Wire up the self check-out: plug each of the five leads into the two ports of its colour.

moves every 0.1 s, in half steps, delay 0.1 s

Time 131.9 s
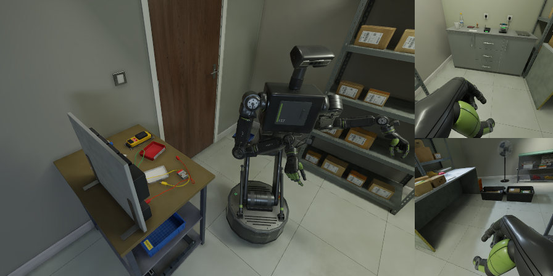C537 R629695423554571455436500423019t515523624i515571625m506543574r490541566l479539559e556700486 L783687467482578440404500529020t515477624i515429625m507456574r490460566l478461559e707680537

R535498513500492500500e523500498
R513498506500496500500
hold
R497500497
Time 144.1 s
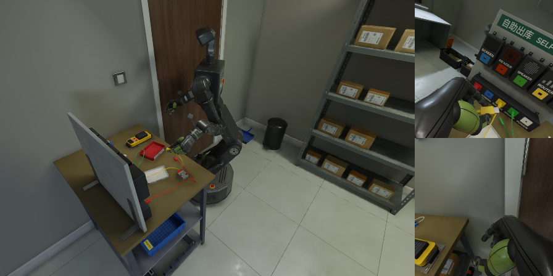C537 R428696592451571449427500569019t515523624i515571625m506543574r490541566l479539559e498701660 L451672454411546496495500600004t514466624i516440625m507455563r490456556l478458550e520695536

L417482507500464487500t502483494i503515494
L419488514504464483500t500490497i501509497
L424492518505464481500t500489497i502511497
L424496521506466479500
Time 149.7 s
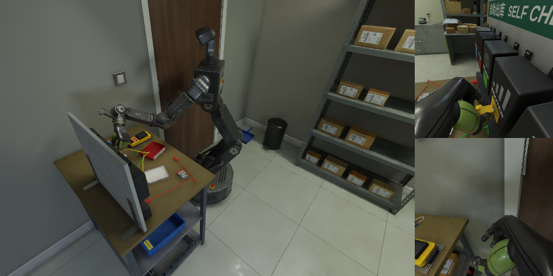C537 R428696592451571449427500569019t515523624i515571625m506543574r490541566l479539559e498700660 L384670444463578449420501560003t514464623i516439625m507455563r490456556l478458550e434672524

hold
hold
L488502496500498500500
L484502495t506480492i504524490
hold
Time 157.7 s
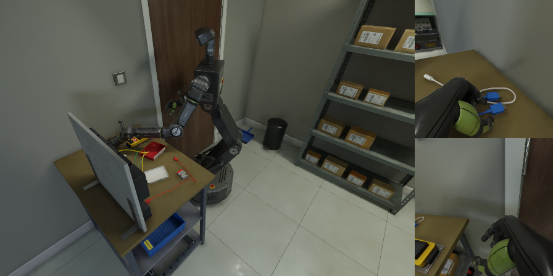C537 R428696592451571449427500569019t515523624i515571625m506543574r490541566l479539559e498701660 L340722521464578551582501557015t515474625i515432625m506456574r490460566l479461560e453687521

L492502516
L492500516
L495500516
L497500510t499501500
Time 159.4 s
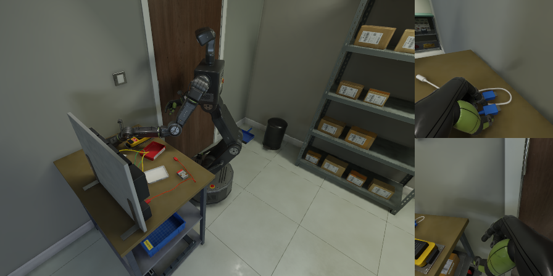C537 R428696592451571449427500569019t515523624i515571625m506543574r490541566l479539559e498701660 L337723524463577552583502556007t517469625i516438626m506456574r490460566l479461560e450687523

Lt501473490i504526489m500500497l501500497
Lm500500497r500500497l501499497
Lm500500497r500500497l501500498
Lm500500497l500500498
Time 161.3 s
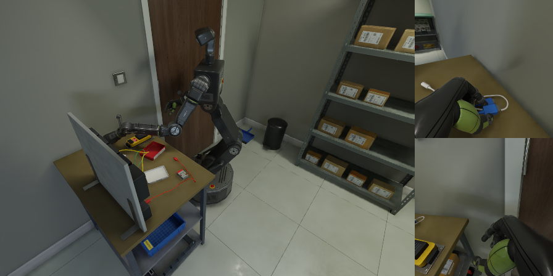C537 R428696592451571449427500569019t515523624i515571625m506543574r490541566l479539559e498701660 L337712524463577553583501556006t517468625i515438626m507455563r490457556l478458551e451686522

L505426497506500505500
L505420494509500505500t499488496
L505412494509500505500
L504404495509500505500e488480477
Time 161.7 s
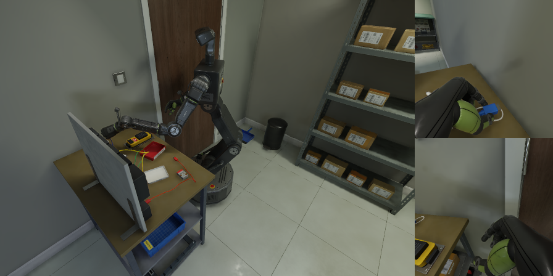C537 R428696592451571449427500569019t515523624i515571625m506543574r490541566l479539559e498701660 L338697523461573557583501556006t517468624i515438626m507455563r490457556l478458551e450685520

L504396495509502508500
L504390495511502509500
L503386497514500509500
L501388498514500509500
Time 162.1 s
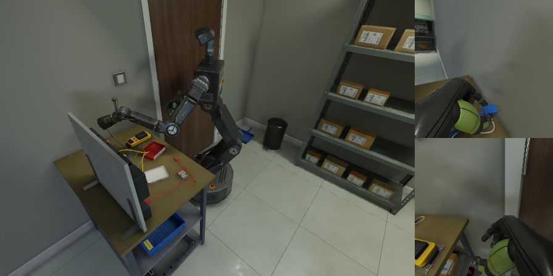C537 R428696592451571449427500569019t515523624i515571625m506543574r490541566l479539559e498701660 L338677522458567561583501556006t517468624i515438626m507455563r490457556l478458551e447680515

L500388497515502510500t499488496
L498388496517502511500
L495388496517500511500
L493388499517500511500
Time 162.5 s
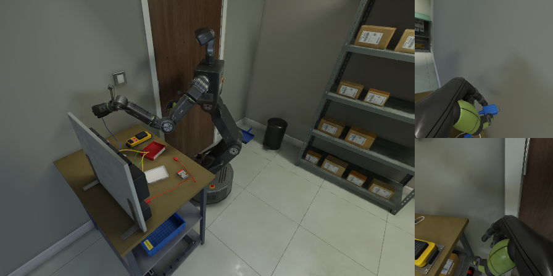C537 R428696592451571449427500569019t515523624i515571625m506543574r490541566l479539559e498701660 L338651521453555569583501556006t516468624i515438626m507455563r490457556l478458551e440673514

L493390502517502511500
L492390504517502511500
L490390502515500510500
L490388502515500510500
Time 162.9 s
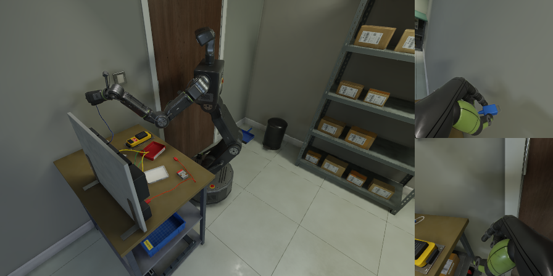C537 R428696592451571449427500569019t515523624i515571625m506543574r490541566l479539559e498701660 L335627521450542576584500555006t515468624i515438626m507455563r490457556l478458551e432664514

L492388504515500510500
L492390506515500510500t499488497
L493388505517500511500
L496392505517500511500
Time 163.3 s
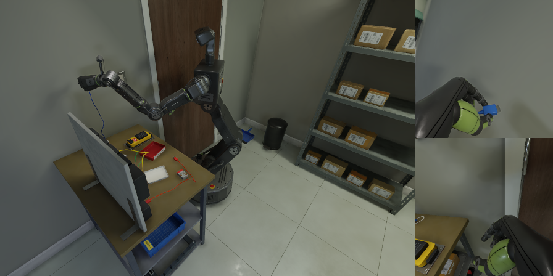C537 R428696592451571449427500569019t515523624i515571625m506543574r490541566l479539559e498701660 L332603522448530580584500555006t515468624i515438626m507455563r490457556l478458551e424650515

L509396505514498511500
L523404503514494511500
L542416503514492511500
L556426501514492509500
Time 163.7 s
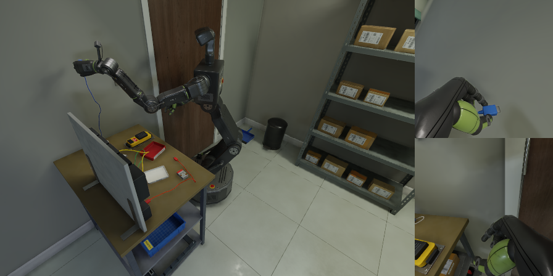C537 R428696592451571449427500569019t515523624i515571625m506543574r490541566l479539559e498701660 L335582522444517581582500557006t513468624i515438626m507455563r490457556l478458551e420639517

L568434499512490507500
L575440497511488509500
L588442494511488509500
L599446493511488509500t502485495i503516494
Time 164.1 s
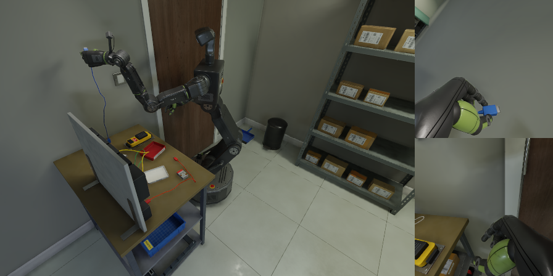C537 R428696592451571449427500569019t515523624i515571625m506543574r490541566l479539559e498701660 L347570522438507578578500562006t513468624i515438626m507455563r490457556l478458551e419638517

L607456492510486510500t502487496i503515495
L610470492510484510500t502484495i503517494
L607482495506484508500t503481494i503519493
L599490496505486507500t503478492i503521491
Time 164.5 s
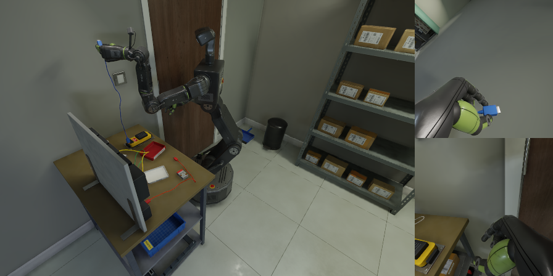C537 R428696592451571449427500569019t515523624i515571625m506543574r490541566l479539559e498701660 L368560519429496571571500571006t513468624i516439626m507455563r490457556l478458551e421638514

L580494500506488505500t503476491i503523490
L556496507505488504500t504474490i504526489
L540496512502490504500
L531496515502490504500t503477492i504522491
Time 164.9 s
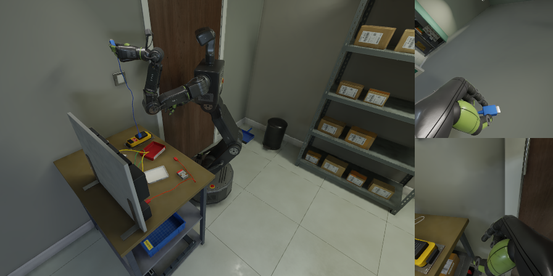C537 R428696592451571449427500569019t515523624i515571625m506543574r490541566l479539559e498701660 L386559519422490562562500578006t513468624i515439625m507455563r490457556l478458551e422638512

L526496516502490504500t503485495i503515494
L521494515502492504500t502488497i502512496
L516496513
L508496509502498501500t502487496
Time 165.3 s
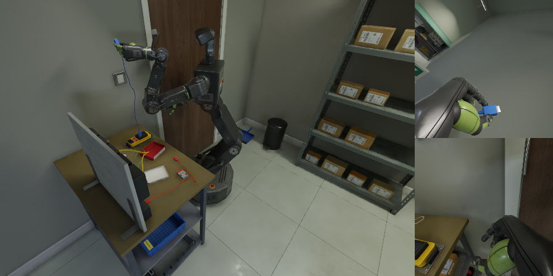C537 R428696592451571449427500569019t515523624i515571625m506543574r490541566l479539559e498701660 L390559521418486556557500582006t514468625i516439625m507455563r490457556l478458551e421638513

L505496507
hold
hold
hold
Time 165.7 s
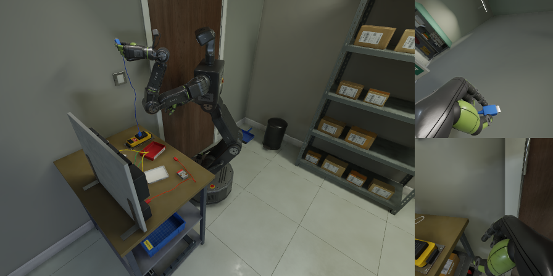C537 R428696592451571449427500569019t515523624i515571625m506543574r490541566l479539559e498701660 L391559522418486556556500583006t514468624i515439625m507455563r490457556l478458551e421638513

hold
hold
L505498504
hold
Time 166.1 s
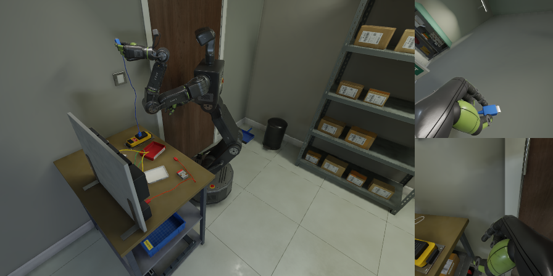C537 R428696592451571449427500569019t515523624i515571625m506543574r490541566l479539559e498701660 L391559522418486556556500583006t514468624i515439625m507455563r490457556l478458551e421638513

hold
hold
hold
B492499506
B477498517
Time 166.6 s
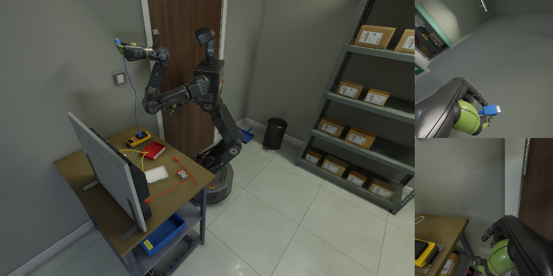C537 R428696592452571449427500569019t515523624i515571625m506543574r490541566l479539559e498701660 L391559522418486556556500583006t514468624i515439625m507455563r490457556l478458551e421638513

B462497529
B454496535
B453495535
B461496529
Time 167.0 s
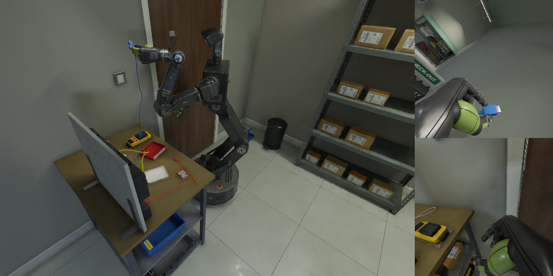C537 R446696583456571445422500562019t515523624i515571625m506543574r490541566l479539559e507701657 L416558510414485548549500587006t514468624i515439625m507455563r490457556l478458551e441637505

B476498519
hold
hold
hold
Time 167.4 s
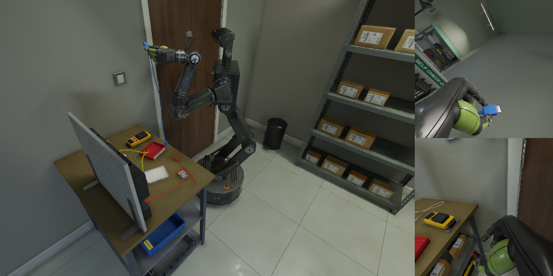C537 R456696579458571443419500559019t515523624i515571625m506543574r490541566l479539559e515701656 L429558505412486544545500589006t514468624i515439625m507455563r490457556l478458551e459638500

hold
hold
hold
hold
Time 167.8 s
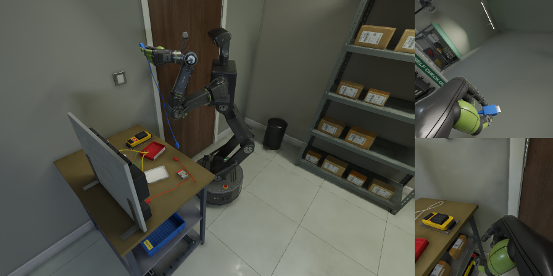C537 R454696579459571443419500559019t515523624i515571625m506543574r490541566l479539559e514701656 L427559505412486544545500589006t514468624i515439625m507455563r490457556l478458551e458638500

hold
hold
hold
hold
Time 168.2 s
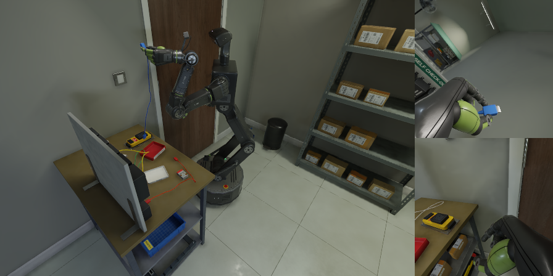C537 R454696579459571443419500559019t515523624i515571625m506543574r490541566l479539559e515701656 L427559505412486544545500589006t514468624i515439625m507455563r490457556l478458551e458638500

L507500501500500503500
L510508500502502504500
L511520496503504505500
L511530493504506508500
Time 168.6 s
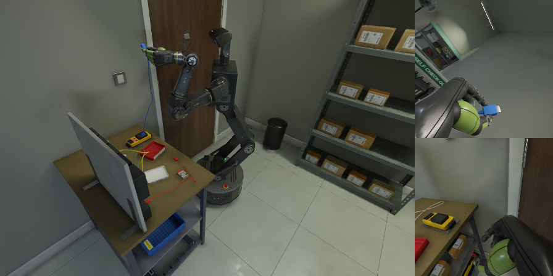C537 R454696579459571443419500559019t515523624i515571625m506543574r490541566l479539559e515701656 L428560505412484545546500589006t514468624i515439625m507455563r490457556l478458551e458640501

L510540490502508507500
L512544489502508504500
L512540492502506501500
L511536493500506500500
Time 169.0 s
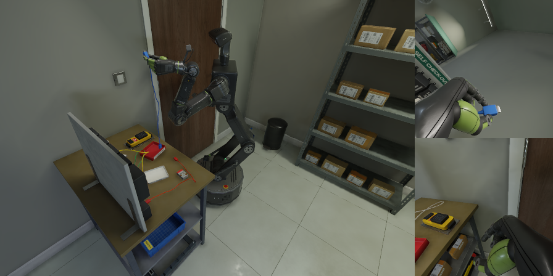C537 R454696579459571443419500559019t515523624i515571625m506543574r490541566l479539559e515701656 L429568503415480549550500587006t514468624i515439625m507455563r490457556l478458551e460651504

L510540490500506500500
L513546487500506503500
L517554483502506504500
L521560478502506501500
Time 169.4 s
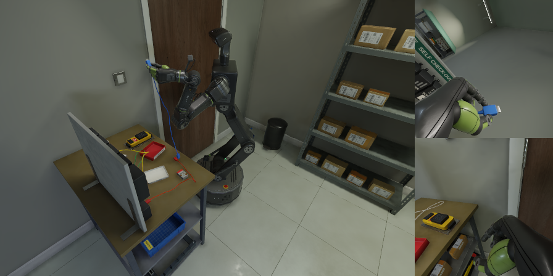C537 R454696579459571443419500559019t515523624i515571625m506543574r490541566l479539559e515701656 L431577500418479553554500584006t514468624i515439625m507455563r490457556l478458551e463660507

L523560478
L523556475497500497500
L524554471495498493500
L528552466495496491500e545538485
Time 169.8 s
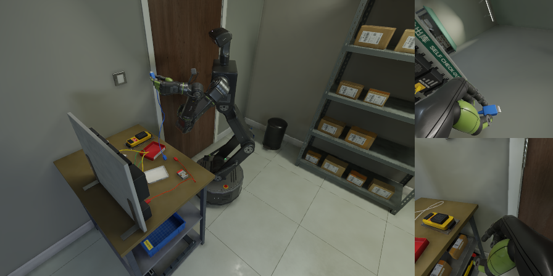C537 R454696579459571443419500559019t515523624i515571625m506543574r490541566l479539559e515701656 L436592494419479554556500583006t514468624i515439625m507455563r490457556l478458551e468671512

L532550461493492489500e560540474
L535550457492490488500e556534479
L537548455492488488500e543524486
L537548455493486487500e555528483
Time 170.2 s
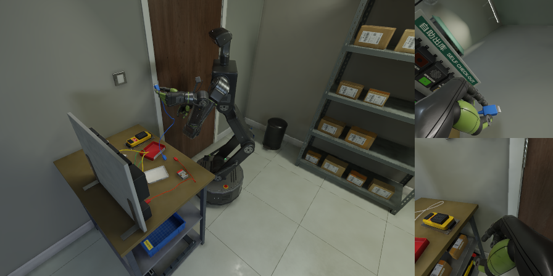C537 R454696579459571443419500559019t515523624i515571625m506543574r490541566l479539559e515701656 L441602486415487551551500586006t514468624i515439625m507455563r490457556l478458551e479679509

L539548452493484484500e569530476
L540548450491482482500e561524482
L540552448491480482500
L540554448491478480500
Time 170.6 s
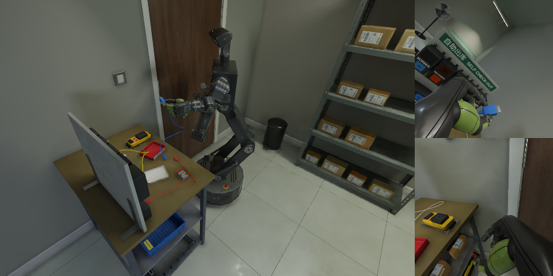C537 R455696579459571443419500559019t515523624i515571625m506543574r490541566l479539559e515701656 L450615473408502539539500592006t514468624i515439625m507455563r490457556l478458551e491684505

L537554448493478477500
L535552451493478477500t502485496i502513496
L532552454492478475500t502487496i502512496
L530554457493478474500
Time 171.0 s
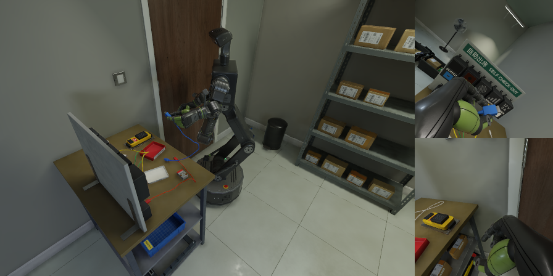C537 R455696579459571443419500559019t515523624i515571625m506543574r490541566l479539559e515701656 L458628461405519524524500597006t514468624i515439626m507455563r490457556l478458551e500688505

L527552460497478472500
L522550464497478472500
L518550468497478469500
L516548471497478469500
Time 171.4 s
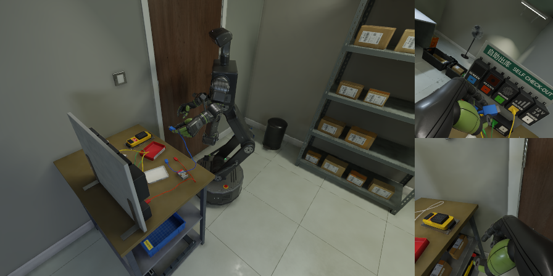C537 R455696579459571443419500559019t515523624i515571625m506543574r490541566l479539559e515701656 L463640452408539508508500600006t514468624i516439625m507455563r490457556l478458551e508690505

L511546473498478470500t502486496i502514496
L507546475501478470500t502487496i502512496
L504548480501476470500
L500548482503476471500
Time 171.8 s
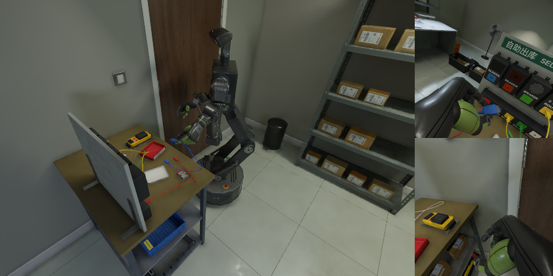C537 R455696579459571443419500559019t515523624i515571625m506543574r490541566l479539559e515701656 L466650446417556495494500600006t514468624i516439626m507455563r490457556l478458551e515692506

L494550482504476473500
L488552483506476474500
L481554485506474477500
L476558485505472481500e477506515
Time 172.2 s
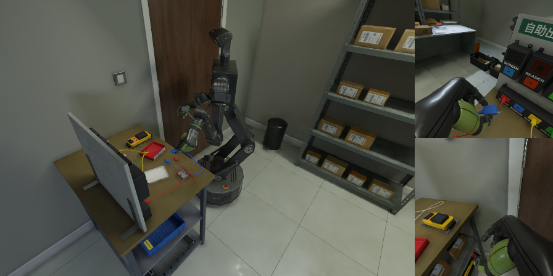C537 R455696579459571443419500559019t515523624i515571625m506543574r490541566l479539559e515701656 L465662441432572483476500597006t514468624i516438625m507455563r490457556l478458551e517692506

L469560488504472485500
L462560490504470488500t502486496i502514496
L456560490505470491500t502487496i502513496
L451562491502470494500
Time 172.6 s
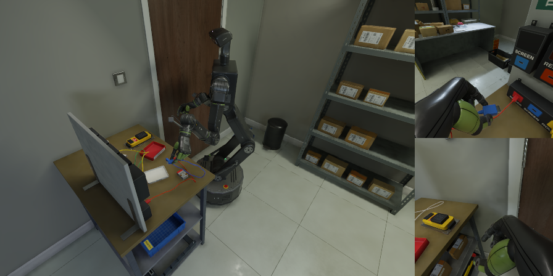C537 R455696579459571443419500559019t515523624i515571625m506543574r490541566l479539559e515701656 L458677436447580473453500589006t514468624i516438626m507455563r490457556l478458551e512693509

L448564488501470496500e459498516
L443564484501470498500e456492510
L438562481500474500500t502486496i502514496
L437560479499476502500
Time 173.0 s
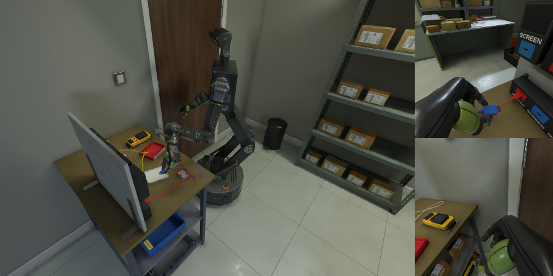C537 R454696579459571443419500559019t515523624i515571625m506543574r490541566l479539559e515701656 L447691432456582463435499576006t515468624i516438626m507455563r490457556l478458551e503693513

L438554481497478503500t502484495i502516494
L441546483496480505500t502481494i502519493
L448538488495484506500t503479492i503521491
L454534493495486506500t503476491i503523490
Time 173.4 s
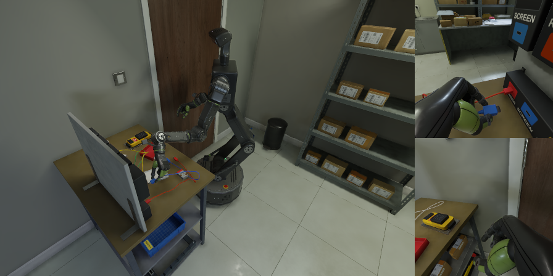C537 R454696579459571443419500559019t515523624i515571625m506543574r490541566l479539559e515701656 L434703427461580455424499565006t515468624i516439626m507455563r490457556l478458551e490689513

L461532491496486505500t504474490i504525489
L463526488496490502500t503481493i503518493
L468520482497494503500t502488496i502512496
L472516480499496502500t502486496i503513496
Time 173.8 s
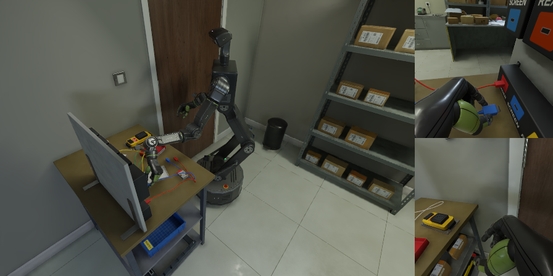C537 R454696579459571443419500559019t515523624i515571625m506543574r490541566l479539559e515701656 L425710424463578449419499558006t515468624i515439625m507455563r490457556l478458551e482683513

L481510482i502514496
L489502488t501487496i502512496
L497498497
Li502513496
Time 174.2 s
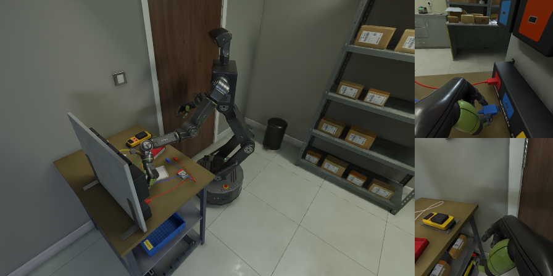C537 R454696579459571443419500559019t515523624i515571625m506543574r490541566l479539559e515701656 L421712421463577448418499557006t515468624i516438626m507455563r490457556l478458551e477677509

hold
hold
L500496497500502503500
L498496493
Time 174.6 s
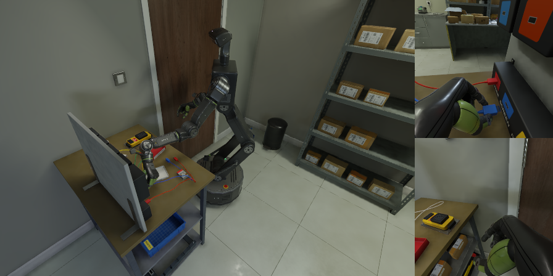C537 R454696579459571443419500559019t515523624i515571625m506543574r490541566l479539559e515701656 L421712421463577449418499557006t515467624i516438626m507455563r490457556l478458551e477677509

L499494489499502504500
L498494490499504504500
L498494490
L496494492499502502500
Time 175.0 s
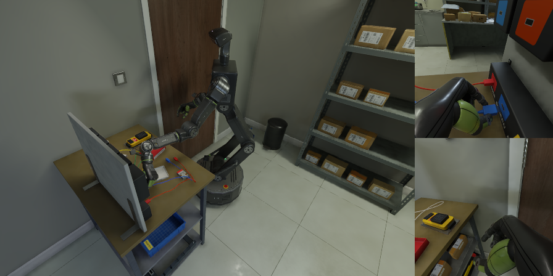C537 R454696579459571443419500559019t515523624i515571625m506543574r490541566l479539559e515701656 L420712418460576449419497559006t515467624i516438626m507455563r490457556l478458551e477677508

L494494492
L495496493
L495496496500496500500
L496496499500494500500t503487496i502515495
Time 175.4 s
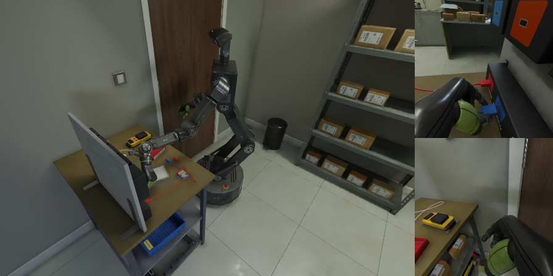C537 R454696579459571443419500559019t515523624i515571625m506543574r490541566l479539559e515701656 L419712416459576449419497559006t514467624i516438626m507455563r490457556l478458551e476675506

Lt504485495i503518494
L497496500500498500500t504482494i503520492
L498496499t504480493i503522491
Lt504478492i503525490
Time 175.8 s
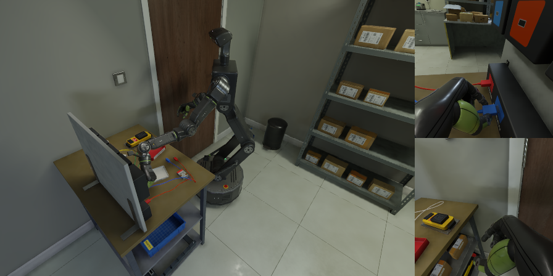C537 R454696579459571443419500559019t515523624i515571625m506543574r490541566l479539559e515701656 L418712416461576448418497557005t513467624i516438626m507455563r490457556l478458551e474672506

Lt505475491i504527489
L496496499
L490496500499498502500t505477491
L486496499499496502500t506477491i501527488
